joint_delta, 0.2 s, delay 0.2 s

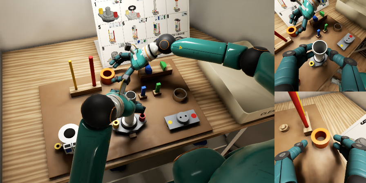R joints 48 53 -43 74 -82 37 -132, 628 -222 62, 53 59 -61, 74 -67 -1, 68, tips 0 -43 146, 12 42 147, -12 42 147. L joints 48 8 -28 110 -136 90 -100, 431 -106 172, 22 -66 -72, -95 -31 -1, 27, tips 0 21 145, 12 -23 147, -12 -22 146. Torso joints 478. Base. Camera 145 207 770, 39 -47 -79, -72 -69 6

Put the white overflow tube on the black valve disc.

R517448499432510502454487t500506500i500493500m500494500 L487532561562537527501513t500509500i500492500m500493500
